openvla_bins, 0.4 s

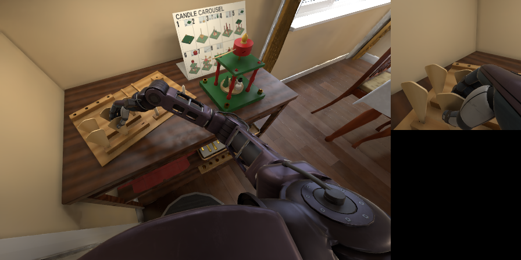R -279 -24 471, -50 81 32, -77 -58 27, 16, tips 13 25 105, 18 54 105, 3 54 105, -10 53 103, -24 55 92. Base. Camera 484, 0 -54 -84

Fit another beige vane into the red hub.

128 130 131 128 128 128 10 128 133 128 128 124 128 128 122 128 128 122 128 128 122 128 128 128 128
